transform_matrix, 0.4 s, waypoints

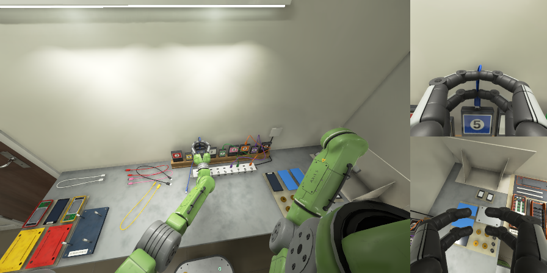R 355 -591 325, 16 -62 -77, -97 -26 0, 21, tips 18 -18 131, 18 18 131, -18 18 131, -18 -18 131. L 677 -69 204, 99 -2 12, -2 -100 0, 0, tips 19 6 131, 18 -5 131, -18 -9 131, -18 6 131. Base. Camera 114 -15 801, 71 -11 -69, -15 -99 0
right matrix: 0.203 -0.965 0.164 0.355 -0.739 -0.261 -0.621 -0.591 0.643 0.005 -0.766 0.325; gripper: 0.021; thumb: 0.018 -0.018 0.131; index: 0.018 0.018 0.131; middle: -0.018 0.018 0.131; ring: -0.018 -0.018 0.131
left matrix: -0.125 -0.020 0.992 0.677 0.003 -1.000 -0.019 -0.069 0.992 0.001 0.125 0.204; gripper: 0.000; thumb: 0.019 0.006 0.131; index: 0.018 -0.005 0.131; middle: -0.018 -0.009 0.131; ring: -0.018 0.006 0.131
base: 0.000 0.000 0.000

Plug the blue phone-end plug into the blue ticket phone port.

right matrix: 0.203 -0.965 0.165 0.355 -0.739 -0.261 -0.621 -0.591 0.642 0.004 -0.766 0.325; thumb: 0.018 -0.019 0.131; middle: -0.018 0.019 0.131
left matrix: -0.124 -0.020 0.992 0.677 0.002 -1.000 -0.020 -0.068 0.992 0.000 0.124 0.196; thumb: 0.019 -0.018 0.109; index: 0.018 0.029 0.095; middle: -0.018 0.026 0.096; ring: -0.018 -0.029 0.095
